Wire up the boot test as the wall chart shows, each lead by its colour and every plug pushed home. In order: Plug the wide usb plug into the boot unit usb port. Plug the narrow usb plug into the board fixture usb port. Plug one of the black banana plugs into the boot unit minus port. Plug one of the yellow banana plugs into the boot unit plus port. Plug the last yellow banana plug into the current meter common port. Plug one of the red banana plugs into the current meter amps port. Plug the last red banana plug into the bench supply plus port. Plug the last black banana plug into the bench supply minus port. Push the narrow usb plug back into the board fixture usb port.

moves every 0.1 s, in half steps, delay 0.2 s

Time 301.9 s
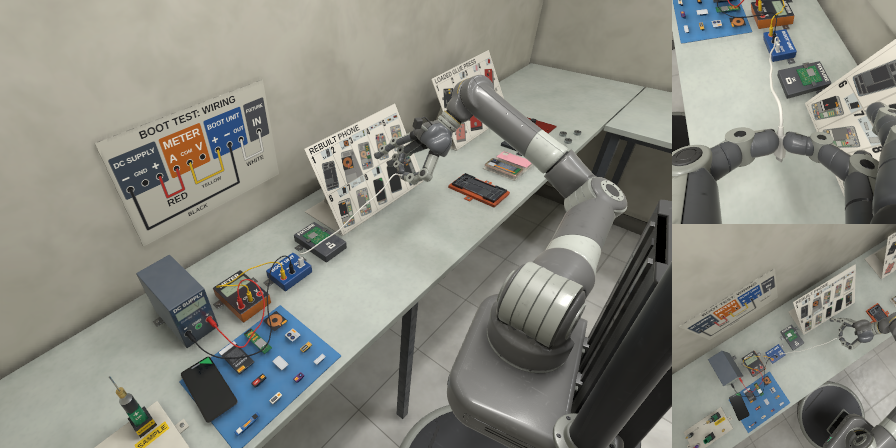C540 R533668501434573481464491593003t500483659i530595676m500509660r470595676e641659448

R502554488505524476500
R500548490505524474500
R502540490507524473500
R500540490507524473500
R500538490505524474500
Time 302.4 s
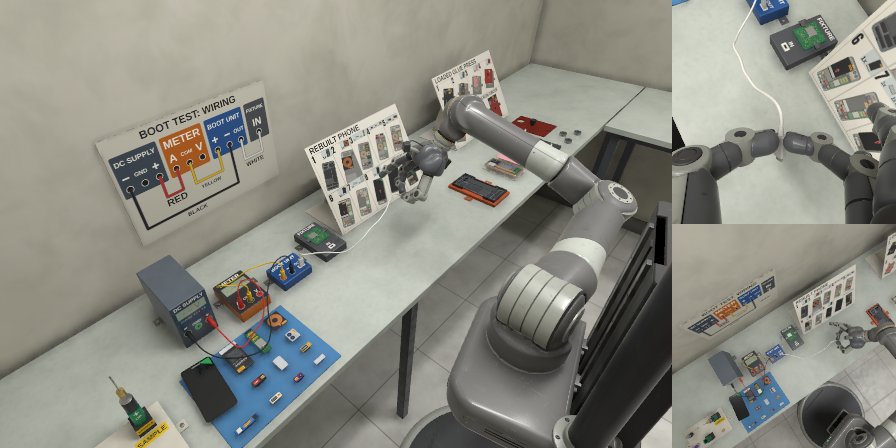C540 R534683499450586497482493598003t500483659i530595676m500509660r470595676e644655446

R500538490505524474500
R500538490505524473500e482450511
R498540489505524473500
R498542489505524474500
R498546489505524474500
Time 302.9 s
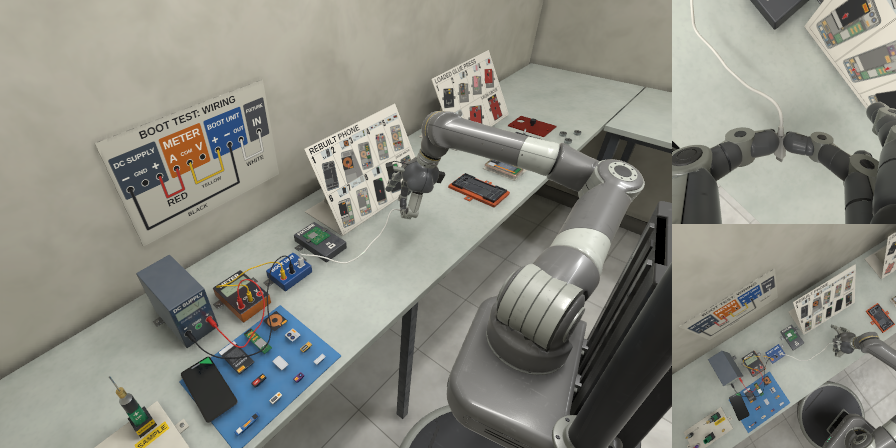C540 R535694496474596510504490599003t500483659i530595676m500509660r470595676e640641448

R498550487505524474500
R498554489507520477500e451466523
R498556489506516481500e459486523
R500546492502510488500e472498517
R499530494e486506509
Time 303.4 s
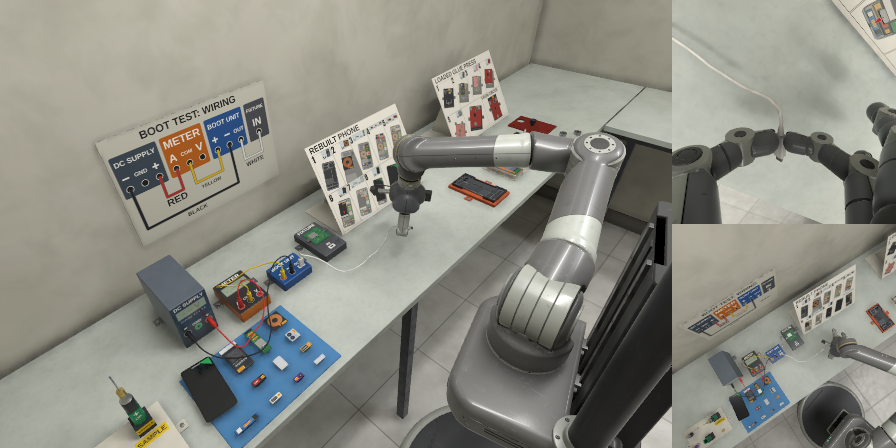C540 R535709493500598518522482596003t500483659i530595676m500509660r470595676e628630454

R499516496
R500504498500500500500
Rt500521480m500480491
hold
R500502500
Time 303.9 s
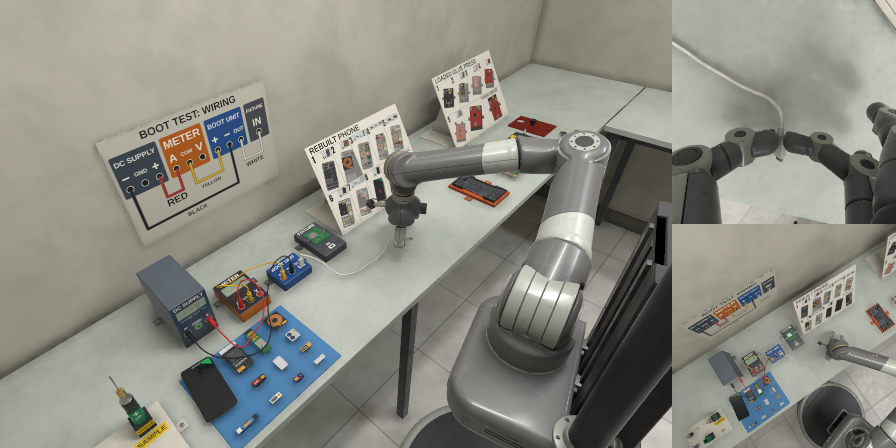C540 R535714492505598518525481595003t500483659i530595676m500509660r470595676e626630455

R500516502498500502500
R500530502494500501500
R500532500492500500500
R500528500493502503500e503528505
R500524500495502503500e501526504
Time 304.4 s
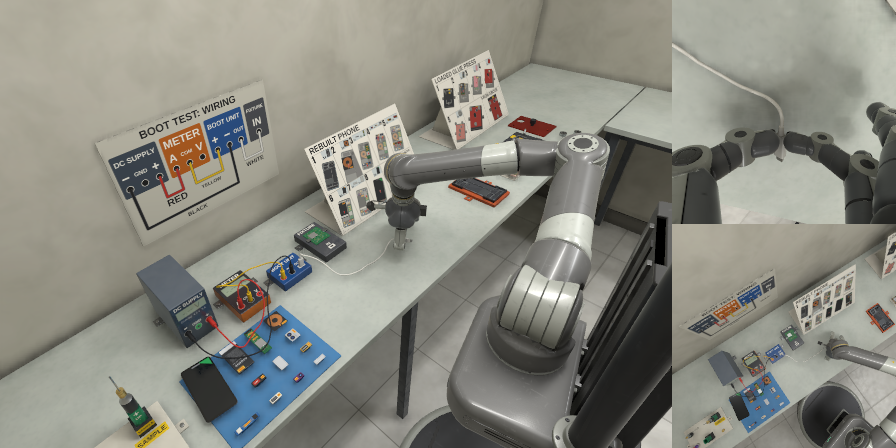C540 R535719493504599515525484596003t500483659i530595676m500510661r470595676e625634456

R500518500t500517486m500484494e502516502
R500510500498500500500t500506495m500494498e500508502
R500506498t500499500m500500501e500506502
Rt500497500m500502500
Rt500496500m500503500
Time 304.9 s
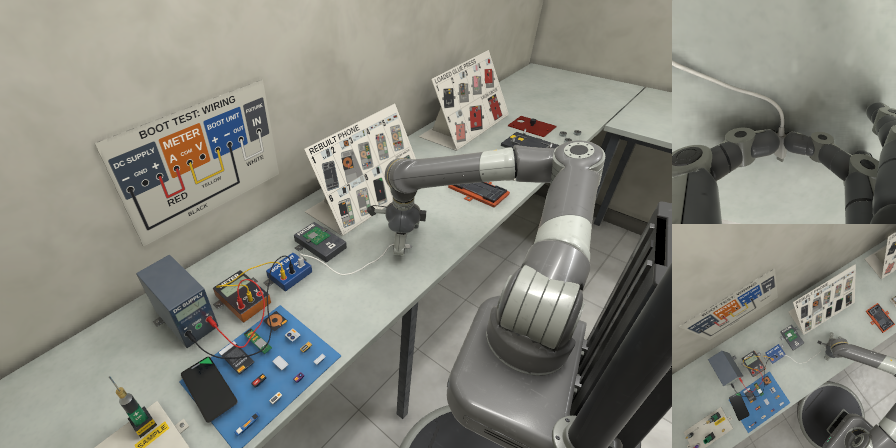C540 R535723493503599512526488596004t500483658i530595676m500510661r470595676e626638457

Rt500495501m500504500
Rt500490501i500511495m500511500r500507497
Rt500494500i500514493m500511499r500517491
Rt500496500i500523485m500507500r500528482
Rt500499500i500517488m500502500r500521486
